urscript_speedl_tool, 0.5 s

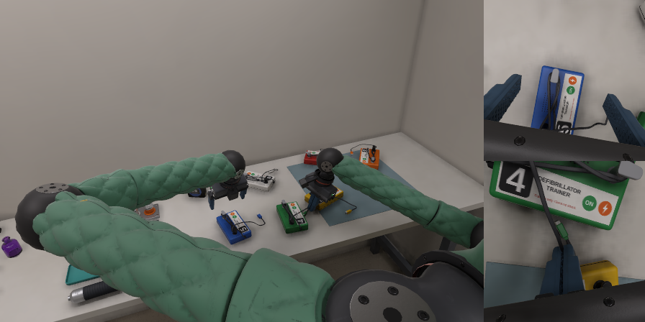R 187 822 938, -25 97 4, -62 -19 76, 1. L -111 732 896, -16 92 35, 91 0 41, 102. Camera 845, -4 54 84, 100 8 0

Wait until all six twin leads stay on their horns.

speedl(in_tool([-0.005, 0.048, 0.002, 0.02, 0.02, -0.38]), a=5) # right
rq_move(255) # right
speedl(in_tool([0.000, 0.000, 0.000, 0.00, 0.00, 0.00]), a=5) # left
rq_move(18) # left
